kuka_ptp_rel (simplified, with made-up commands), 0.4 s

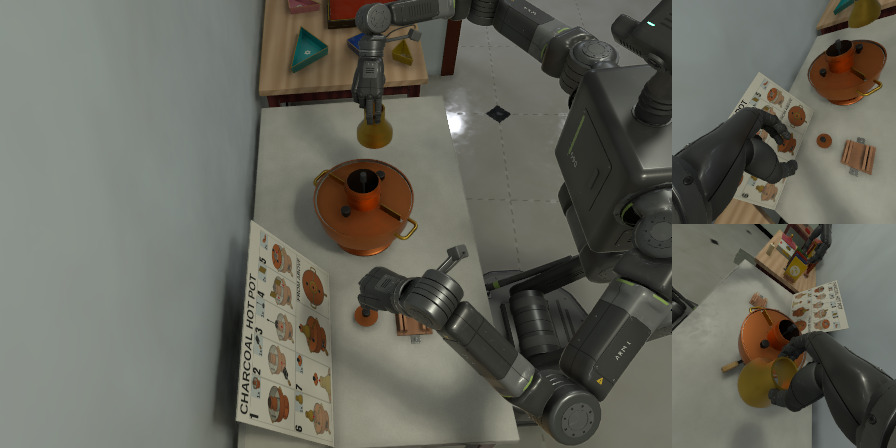R joints 91 64 -83 84 121 -77 -62, 475 -321 1014, 0 0 -100, 17 99 0, 46, tips 15 15 124, 24 76 125, 6 77 125, -10 42 56, -22 41 51. L joints 52 42 -23 103 73 -91 -3, 490 221 1031, -5 -8 -100, -75 67 -2, 33, tips 15 -23 125, 23 -70 125, 6 -70 125, -10 -41 66, -21 -39 60. Torso joints 304. Base. Camera 547 658 1932, 3 -57 -82, -100 3 -6

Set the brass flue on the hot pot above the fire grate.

R: PTP_REL {A1 5.56, A2 -8.83, A3 1.52, A4 1.53, A5 -2.89, A6 1.48, A7 15.57}
R: GRIP(31.5)
L: PTP_REL {A1 -0.16, A2 0.03, A3 0.01, A4 0.05, A5 -0.03, A6 0.10, A7 -0.03}
L: GRIP(32.9)
SET_torso({t1 0.8})
